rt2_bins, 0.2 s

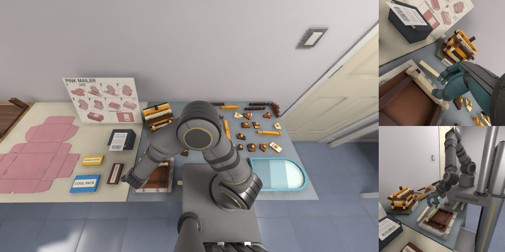R 195 352 93, 1 -2 -100, 100 6 1, 22, tips 13 22 104, 18 57 105, 3 57 105. Base. Head 0 58. Camera 7 158 745, 53 0 -85, 0 -100 0

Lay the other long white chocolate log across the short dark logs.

0 128 127 128 128 128 128 184 128 128 128 128 128 128 128 128 128 136 141 128 128 128
